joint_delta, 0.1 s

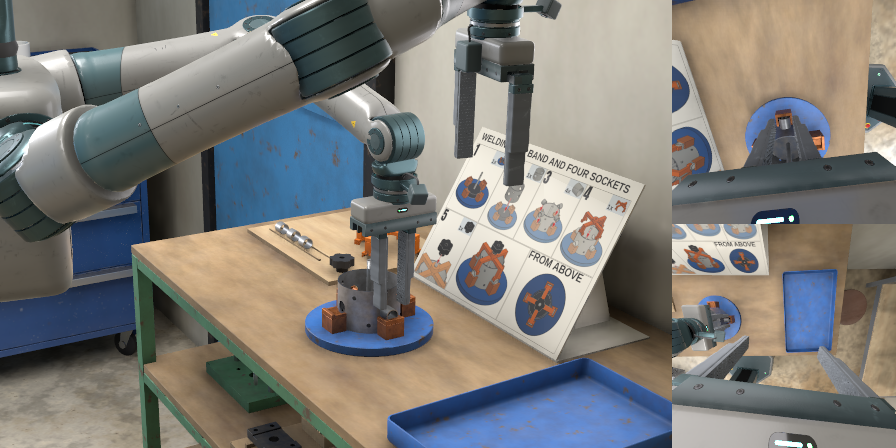R joints 127 41 -112 81 -64 98 -143, 642 -319 362, 0 0 -100, 0 -100 0, 128. L joints 100 3 -108 81 -77 74 -6, 615 -76 81, 0 0 -100, -99 -16 0, 31. Torso joints 712. Camera -34 -1571 751, 33 89 -32, 94 -35 0

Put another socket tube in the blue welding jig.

L539501524494536537489506
